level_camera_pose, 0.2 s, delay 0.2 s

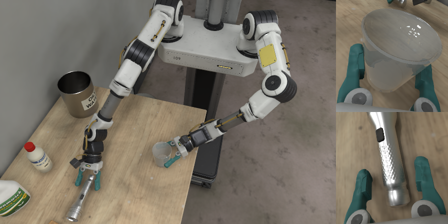R -283 897 375, -16 67 -72, -98 0 22, 60. L -9 881 487, -89 26 -37, -39 0 92, 72. Camera 919, 1 78 62, 100 -1 0
R429724344484567428402500522060 L498720372411526463461500592072

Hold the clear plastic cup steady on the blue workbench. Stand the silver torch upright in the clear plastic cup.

R429724344483567427402499522027 L498720372411526463461500592063
